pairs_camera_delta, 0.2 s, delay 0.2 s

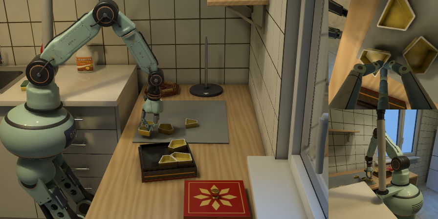R -62 87 1939, -10 91 40, 99 13 -5, 0, tips 0 -9 146, 5 5 146, -6 5 145. Base. Camera 876, -4 -92 -38

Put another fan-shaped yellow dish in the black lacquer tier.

position x=+21 y=-39 z=-53 rotation rx=-0.4 ry=-1.5 rz=-0.5 grip=+23 thumb thumb_x=+0 thumb_y=+22 thumb_z=-15 index index_x=-24 index_y=-17 index_z=-21 middle middle_x=+25 middle_y=-16 middle_z=-21
